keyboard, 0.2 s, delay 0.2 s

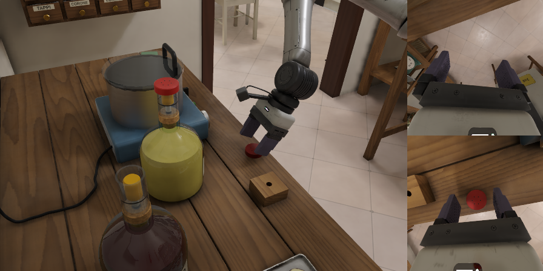R 128 517 645, -48 86 -18, -36 0 93, 67. L 419 208 173, -3 100 3, 3 -3 100, 94. Camera 555, 0 61 79, 100 0 0

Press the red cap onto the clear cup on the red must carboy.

R> a1 f2
